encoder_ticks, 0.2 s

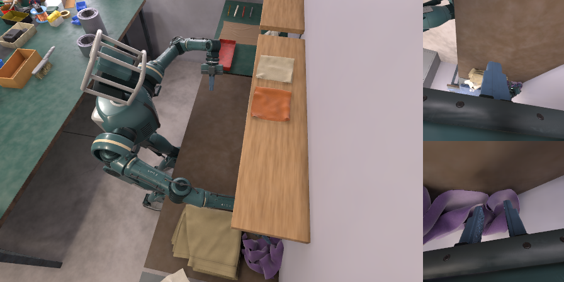R joints 80 19 -102 26 59 -45 -118, 759 -388 810, 59 -40 -70, 56 83 0, 32. L joints 71 76 -46 113 122 -91 -42, 376 263 1030, 5 -57 -82, 100 9 0, 0. Torso joints 307. Base. Camera 524 -611 1929, -9 52 -85, 99 17 0
2963,2269,882,2339,2724,1540,701,32,2861,2916,1529,3336,3434,1016,1566,0,307,0,0,2048

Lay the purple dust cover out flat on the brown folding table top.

2946,2239,893,2276,2736,1558,673,32,2861,2916,1529,3336,3435,1017,1566,0,307,0,0,2048
